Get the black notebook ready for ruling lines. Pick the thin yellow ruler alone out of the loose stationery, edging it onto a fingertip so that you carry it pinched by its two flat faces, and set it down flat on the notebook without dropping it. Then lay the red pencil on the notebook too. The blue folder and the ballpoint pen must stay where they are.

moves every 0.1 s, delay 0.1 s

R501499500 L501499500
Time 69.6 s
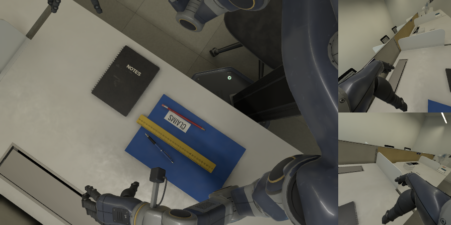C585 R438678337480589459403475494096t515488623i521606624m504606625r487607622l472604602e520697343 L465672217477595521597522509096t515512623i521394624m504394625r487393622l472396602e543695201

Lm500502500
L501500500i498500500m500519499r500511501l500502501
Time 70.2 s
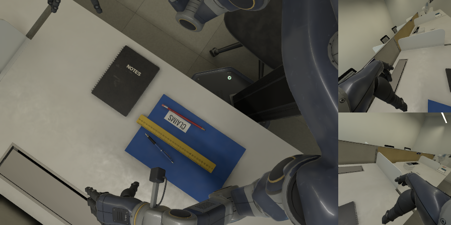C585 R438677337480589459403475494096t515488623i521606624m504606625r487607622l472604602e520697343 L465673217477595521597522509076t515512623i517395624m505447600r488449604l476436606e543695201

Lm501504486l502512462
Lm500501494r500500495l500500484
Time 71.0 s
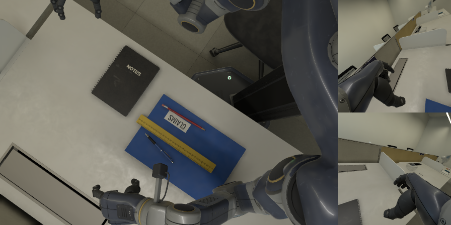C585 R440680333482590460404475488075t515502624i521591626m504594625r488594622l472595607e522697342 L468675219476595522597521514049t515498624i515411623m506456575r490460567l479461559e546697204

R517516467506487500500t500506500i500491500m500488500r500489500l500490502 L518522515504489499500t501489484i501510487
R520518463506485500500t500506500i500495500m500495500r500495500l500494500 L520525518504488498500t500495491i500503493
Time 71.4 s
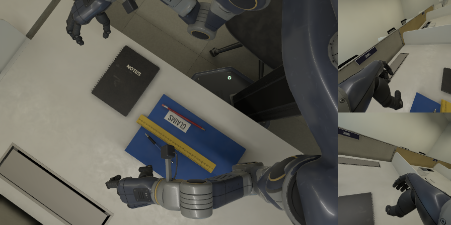C585 R448688318489593465409477466055t515511624i521581626m504582625r488582622l473584609e529700337 L475685226475594523593518531031t516486609i516423608m506456575r490460567l479461559e560702219

R521521458507483501500t500501500i500499500m500498500l500499500 L523528519505487498500t500497498i500502500m500500499r500500499l500500501
R522521458507483501500t500508500i500495500m500496500 L523528519505486498500t500496499i501505498m500500499r500500499l500500499
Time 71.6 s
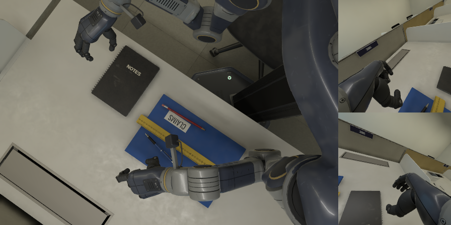C585 R452692308494595469414479453050t515516624i521579625m504582625r488581622l472584610e532701335 L480691230474593524590515541026t516482608i516425608m506456574r490460566l479461559e572701228

R522520458507484500500t500496500i500502500m500499500 L523528519504486498500t500501499i500499500m500500501r500500501l500500501
R521520458506484500500t500497500 L522528519504487498500
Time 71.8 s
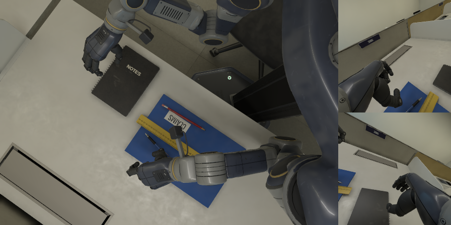C585 R457697299497596474421482441046t515517624i521578625m504580625r488581622l472583609e536701333 L485698235472593525585512551024t516481607i516426607m506456573r490460565l479461559e584698237

R521521458506484500500i500503500 L522528519504487498500
R521521458507484501500 L522528519504486498500
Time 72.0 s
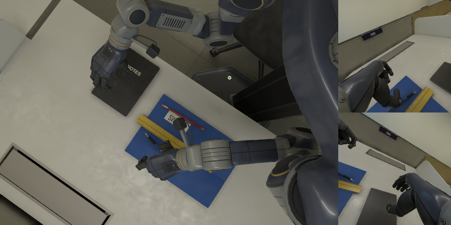C585 R462702290500598478429485431051t515514624i521580625m504580625r488581622l472583609e538702332 L490704239471593525580509560026t516482606i516425607m506456574r490460566l478461560e596692243

R521521459507484501500 L522527519505487498500
R520521462505485500500 L520527517504489499500e524477507
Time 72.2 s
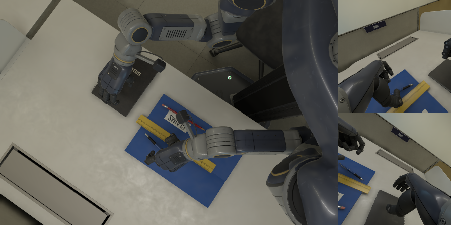C585 R466707281502599484438489422052t515514624i521580625m504581625r488581622l472583609e540702331 L494710243470592525573505568026t516482606i516425608m506456574r490460566l478461560e604685248

R517523467504487500500 L516527514503490499500e517484502
R512525473504490501500 L512527510503492499500e510490500
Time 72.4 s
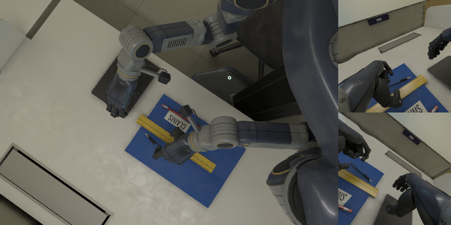C585 R471712273504599488447492415052t515514624i521580625m504581625r488581622l472583609e540702331 L498716247469592525568503574026t516482606i516425608m506456574r490460566l478461560e610680250

R509525480503493501500 L509526508502495499500e506495498
R506523487502496500500 L506522505501497499500e503498499
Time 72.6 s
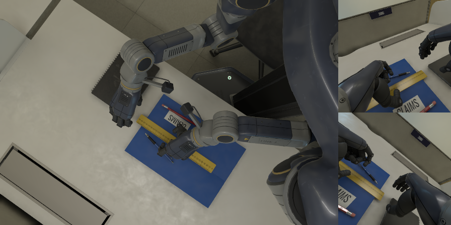C585 R473718268504600492454495412052t515514624i521580625m504581625r488581622l472583609e540702331 L501722249468591525564501577026t516482606i516425608m506456574r490460566l478461560e612677250

R503520493 L503518501e501500500
R501516497 L502513500500499500500e500501500
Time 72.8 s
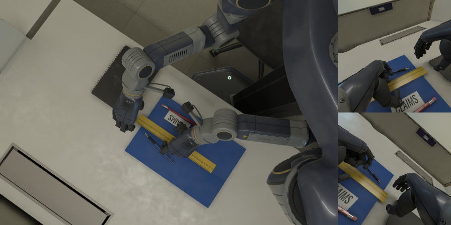C585 R474723265504600494456496410052t515514624i521580625m504581625r488581622l472583609e540702331 L502727250468591525562500578026t516482606i516425608m506456574r490460566l478461560e613677250

R500511499 L501509500
R500506500 L501505500
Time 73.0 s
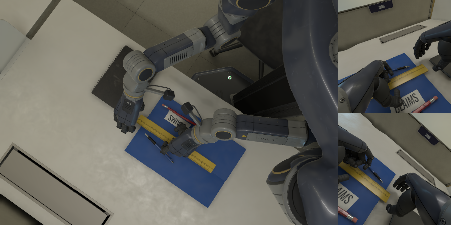C585 R474725265504600493456496410052t515514624i521580625m504581625r488581622l472583609e542702331 L502729250468591525562500579026t516482606i516425608m506456574r490460566l478461560e613677249

hold
hold
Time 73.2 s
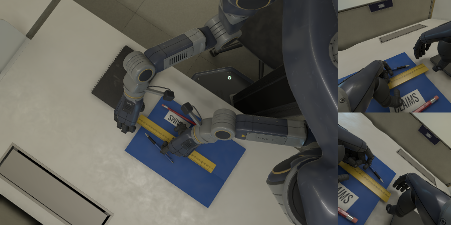C585 R474727265504600493456496410052t515514624i521580625m504581625r488581622l472583609e542702331 L502730250468591525562500579026t516482606i516425608m506456574r490460566l478461560e613677249

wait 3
R501499500
hold
hold
R501500500 L501499500
R502505500 L502499500
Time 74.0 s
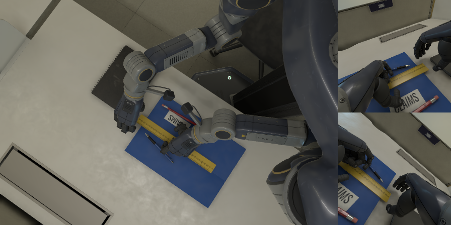C585 R474727265504600493455496411052t515514624i521580625m504581625r488581622l472583609e543702331 L502730250468591525562500579026t516482606i516425608m506456574r490460566l478461560e613677249

R503510501 L503500500
R504512503
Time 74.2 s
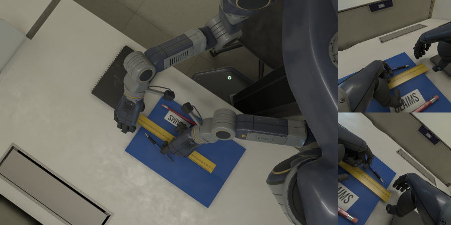C585 R474728265504600493456496411052t515514624i521580625m504581625r488581622l472583609e543702331 L502730250468592525562500579026t516482606i516425608m506456574r490460566l478461560e613677249

R504511504
R506506507
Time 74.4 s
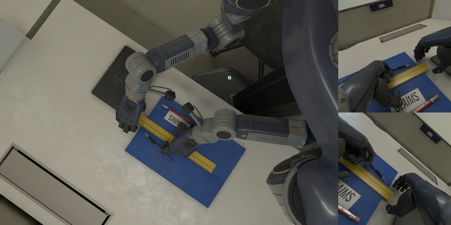C585 R475731265504600493456496411052t515514624i521580625m504581625r488581622l472583609e545702331 L502730250468592525562500579026t516482606i516425608m506456574r490460566l478461560e613676249

R508502510
R508500511
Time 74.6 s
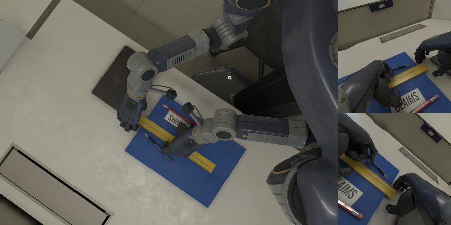C585 R476732267504600493455496411052t515514624i521580625m504581625r488581622l472583609e548702330 L502730250468592525562500579026t516482606i516425608m506456574r490460566l478461560e613676249

R508500511500499500500
R505499507
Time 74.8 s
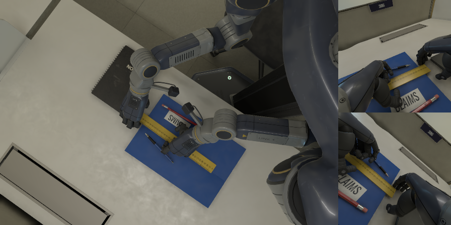C585 R478732269504600493456496411051t515514624i521580625m504581625r488581622l472583609e551701330 L502730250468591525562500579026t516482606i516425608m506456574r490460566l478461560e613676249

R502498501
R499491497
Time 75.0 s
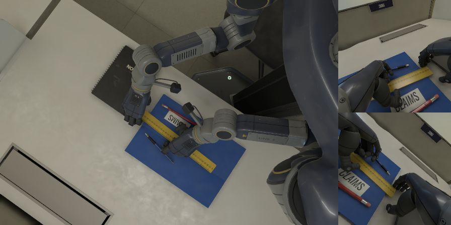C585 R479732271504600493456495410052t515514624i521580625m504581625r488581622l472583609e553701329 L502730250468591525562500579026t516482606i516425608m506456574r490460566l478461560e613676249

R498484496499500501500
R503485498495501504500
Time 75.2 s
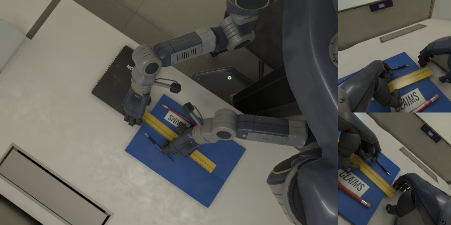C585 R478730270504600493456495410052t515514624i521580625m504581625r488581622l472583609e552701330 L502730250468591525562500579026t516482606i516425608m506456574r490460566l478461560e613676249

R509490500490501507500
R512494502487501510500
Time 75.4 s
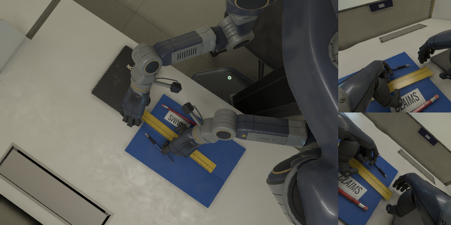C585 R478727270501599490456491411052t515514624i521580625m504581625r488581622l472583609e554701329 L502730250468592525562500579026t516482606i516425608m506456574r490460566l478461560e613676249

R513496503486501511500e547486485
R513497504486501511500
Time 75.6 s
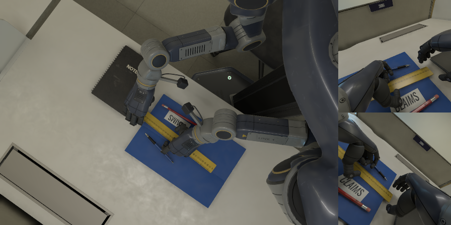C585 R481726270494598480456479412052t515514624i521580625m504581625r488581622l472583609e563699327 L502730250468591525562500579026t516482606i516425608m506456574r490460566l478461560e613676249

R513498504486502511500
R513499503486502511500
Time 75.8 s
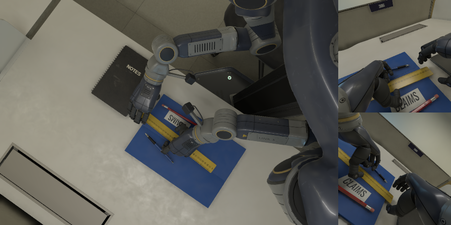C585 R483725270486594469458466416052t515514624i521580625m504581625r488581622l472583609e573695324 L502730250468591525562500579026t516482606i516425608m506456574r490460566l478461560e613676249

R513499503486501512500
R513499503486501512500
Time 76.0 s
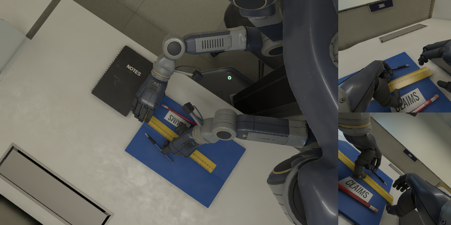C585 R486724270477589460460454421052t515513624i521580625m504581625r488581622l472583609e581691322 L502730250468591525562500579026t516482606i516425608m506456574r490460566l478461560e613676249

R513499503486501511500
R511499502487501510500
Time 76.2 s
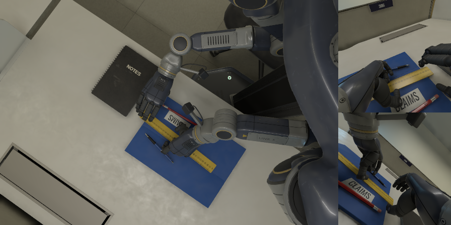C585 R488724271469581451464442427052t515513624i521580625m504581625r488581622l472583609e586688320 L502730250468591525562500579026t516482606i516425608m506456574r490460566l478461560e613676249

R509499501489501509500e507494498
R505500501494501505500
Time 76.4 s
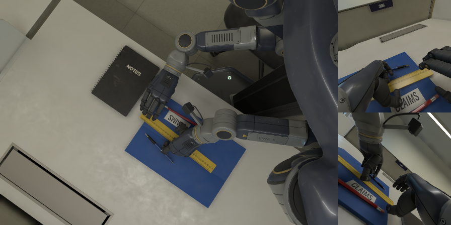C585 R491723271462573443468432434052t515513624i521580625m504581625r488581622l472583609e589686319 L502730250468591525562500579026t516482606i516425608m506456574r490460566l478461560e613676249

hold
hold
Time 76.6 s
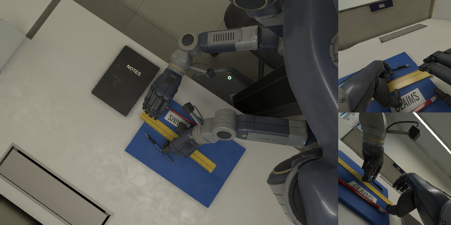C585 R492723271459568440471427438052t515513624i521580625m504581625r488581622l472583609e590685319 L502730250468591525562500579026t516482606i516425608m506456574r490460566l478461560e613676249

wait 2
Rt500504500i500496500m500496500r500496500l500496500
R500499499t500512500i500488500m500489500r500488500l500488500 L501502500
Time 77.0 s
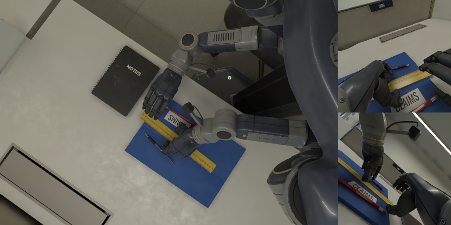C585 R492723271459568440471427438052t515513624i521580625m504581625r488581622l472583609e590685319 L502730250468591525562500579026t516482606i516425608m506456574r490460566l478461560e613676249

R500498499t500512500i500488500m500488500r500488500l500488500 L501504500
R500498499499499500500t500511500i500490500m500489500r500489500l500490500 L500505500
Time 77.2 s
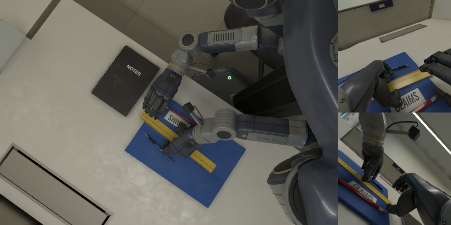C585 R492723271459568440471428438044t515517624i521576625m504577625r488577622l472578609e590685319 L503731250468591525562500579026t516482606i516425608m506456574r490460566l478461560e614676249

R501498500t501509498i500495499m500498500r500495500l500496500 L500505499
R500499500t500501500i500497500m500498500l500498500 L500505499
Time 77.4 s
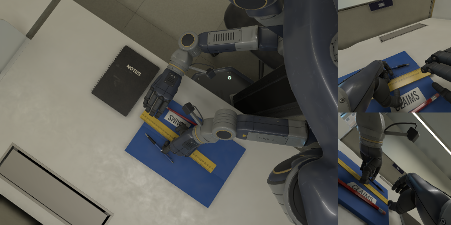C585 R492722271459568439471427438028t515525624i521568625m504569625r488569622l472570609e590685319 L503732250468591525562500579026t516482606i516425608m506456574r490460566l478461560e613676249

Rt500506498i500495499m500498499 L500505500
Rt502518494i500489497m500493498 L500505500
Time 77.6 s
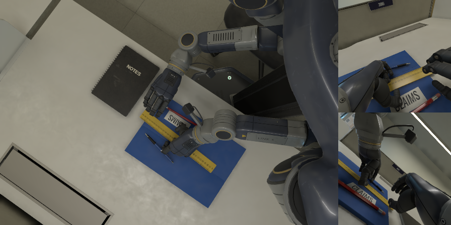C585 R492722271459568439471427438023t516529623i521566625m504568625r488567622l472569609e590685319 L503733250468591525562500579026t516482606i516425608m506456574r490460566l478461560e613677249

Rt500502500i500499500m500499500 L500505500
Rt501509498i500496499m500498500 L500505500
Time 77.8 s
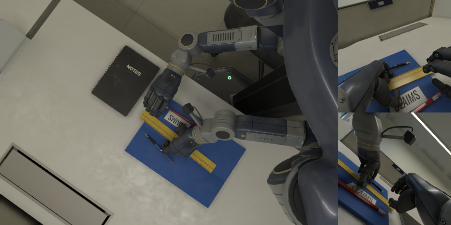C585 R492722271459568439471427438014t516534622i521561624m504565624r488567622l472569609e590685319 L503734250468591525562500579026t516482606i516425608m506456574r490460566l478461560e613677249

Rt499488504i500507502m500502502 L500505500
L501505500
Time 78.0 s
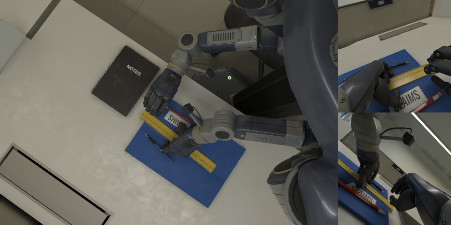C585 R492722271459568439471427438009t516538621i521560624m504564624r488567622l472569609e590685319 L502735250468591525562500579026t516482606i516425608m506456574r490460566l478461560e613677249

Rm500502501 L500500500
Li499499500
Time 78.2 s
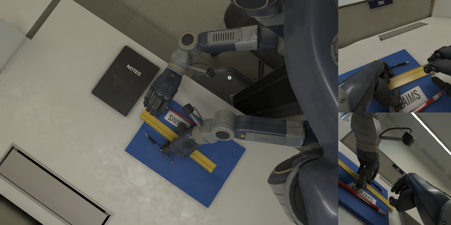C585 R492722271459568439471427438017t516532624i521564625m504565625r488567622l472569609e590685319 L503735250468591525562500579026t517482606i517425607m506456574r490460566l478461560e613677249

hold
hold
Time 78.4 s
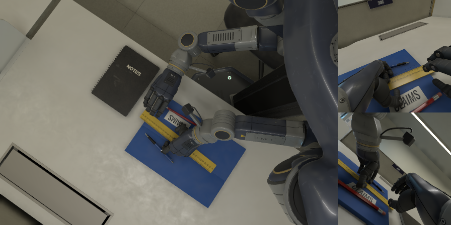C585 R492722271459568439471427438022t515528624i521565625m504566626r488567622l472569609e590685319 L502735250468591525562500579026t516482606i516425607m506456574r490460566l478461560e613677249

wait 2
L501500500t501496500i501505500
L501501500
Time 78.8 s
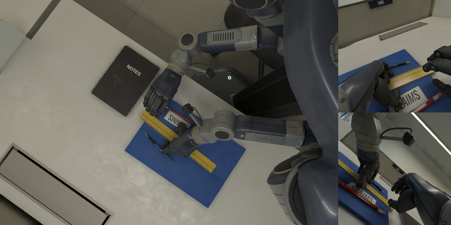C585 R492722271459568439471427438022t515528624i521565625m504566626r488567622l472569609e590685319 L502735250468591525562500579026t516482606i516424607m506456574r490460566l478461560e613677249

hold
Lt500497500i500505500
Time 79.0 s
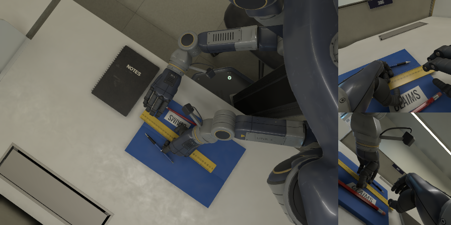C585 R492722271459568439471427438022t515528624i521565625m504566626r488567622l472569609e590685319 L503735250468591525562500579022t517479606i517428607m506456574r490460566l478461560e613677249

hold
Lt499501500i500505500
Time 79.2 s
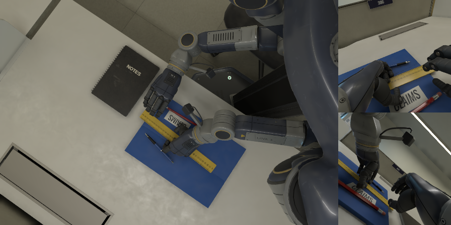C585 R492722271459568439471427438022t515528624i521565625m504566626r488567622l472569609e590685319 L503735250468591525562500579019t517478606i517431607m506456574r490460566l478461560e613677249

Lt499504500i501505500
L500501500t499501500i500501500
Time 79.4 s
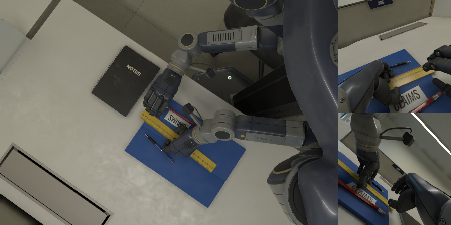C585 R492722271459568439471427438022t515528624i521565625m504566626r488567622l472569609e590685319 L503735250468591525562500579018t517478606i517433608m506456574r490460566l478461560e613677249

Lt500497499i500501499m500500499r500500498l501500499
Lt500493499i500502498m500500497r500500497l501500497
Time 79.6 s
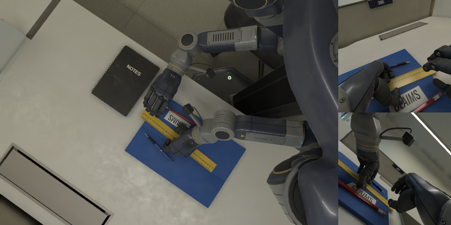C585 R492722271459568439471427438022t515528624i521565625m504566626r488567622l472569609e590685319 L503735250468591525562500579019t517479606i518434608m506456574r490460566l478461560e613677249

Lt500495500
Li501505498m500500497r500500497l501500497
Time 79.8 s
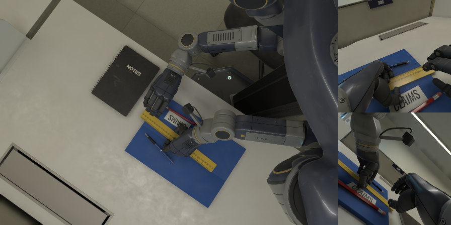C585 R492722271459568439471427438022t515528624i521565625m504566626r488567622l472569609e590685319 L503735250468591525562500579018t517477606i517432607m506456572r490460564l479461558e613677249

Li501506498m500500497r500500497l501500497
Lm500500497
